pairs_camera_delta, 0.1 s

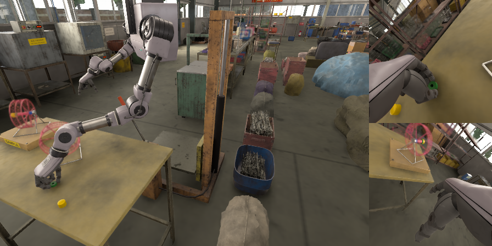R -701 -225 1396, 1 87 49, -89 22 -39, 71, tips 15 -12 123, 26 104 124, 5 44 74, -11 40 67, -27 38 60. L -558 251 812, 1 87 49, 72 -34 60, 20, tips 15 -28 124, 22 -64 125, 5 -64 125, -11 -41 60, -27 -38 54. Base. Camera 625, -1 -87 -49

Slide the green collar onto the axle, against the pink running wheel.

R: position x=+0 y=+0 z=+0 grip=+1 thumb thumb_x=+0 thumb_y=+0 thumb_z=+0 index index_x=+0 index_y=+0 index_z=+0 middle middle_x=+0 middle_y=+0 middle_z=+0 ring ring_x=+0 ring_y=+0 ring_z=+0 little little_x=+0 little_y=+0 little_z=+0 | L: rotation rx=-0.1 ry=+0.0 rz=+0.0 grip=-15 thumb thumb_x=+1 thumb_y=-5 thumb_z=-1 index index_x=+0 index_y=+3 index_z=-1 middle middle_x=+0 middle_y=+1 middle_z=-1 ring ring_x=+0 ring_y=-1 ring_z=-1 little little_x=+0 little_y=+0 little_z=-1 | base forward=+0 left=+0 turn_left=+0.0
